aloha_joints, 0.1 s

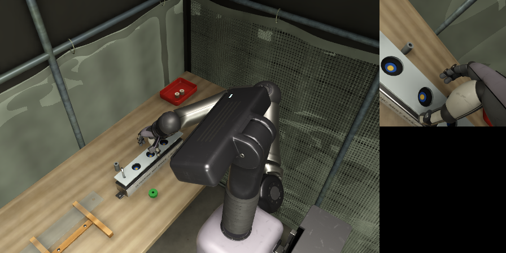R joints 141 55 39 121 -106 -54 69, 497 -174 93, 0 0 -100, 100 -4 0, 67, tips 13 -1 105, 20 79 105, 5 79 105, -8 33 55. Torso joints 714. Base. Camera -101 347 977, 44 -55 -71, -79 -62 -1
[2.460, 0.967, 0.680, 2.106, -1.845, -0.935, 1.207, 0.83, 0.013, -0.001, 0.105, 0.020, 0.079, 0.105, 0.005, 0.079, 0.105, -0.008, 0.033, 0.055, 0.714, 0.000, 0.000, 0.000]

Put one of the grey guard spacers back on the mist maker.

[2.442, 0.918, 0.667, 1.939, -1.800, -0.988, 1.271, 0.83, 0.012, -0.001, 0.105, 0.020, 0.080, 0.105, 0.006, 0.079, 0.105, -0.008, 0.033, 0.056, 0.714, 0.000, 0.000, 0.000]
